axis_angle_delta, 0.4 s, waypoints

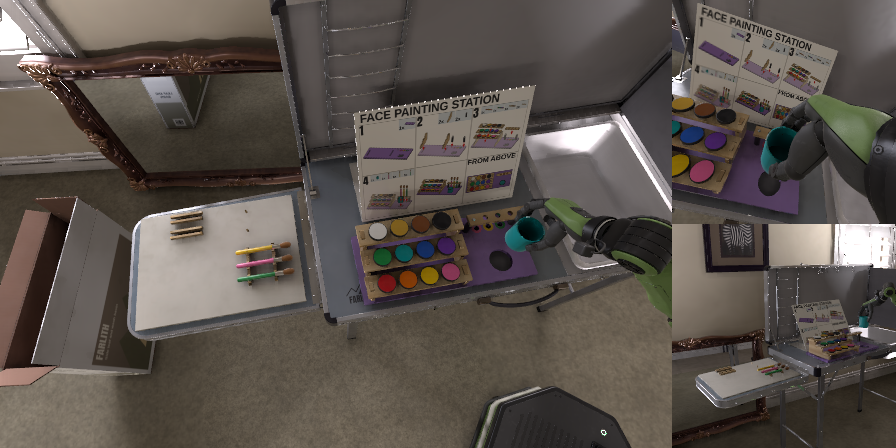R 564 -332 977, 26 15 -95, 50 -86 0, 49, tips 15 14 125, 24 77 125, 6 79 126, -10 43 56. Base. Camera 760 115 1691, 21 -35 -91, -88 -48 -2

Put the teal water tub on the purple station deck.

position: -0.3 -0.2 -5.4; rotation: -0.04 0.03 1.00 2.0; gripper: 3.4; thumb: 0.4 3.0 -0.7; index: -0.2 -1.4 -0.3; middle: 0.0 -1.5 -0.3; ring: 0.0 0.0 0.0
base: 0.0 0.0 0.0
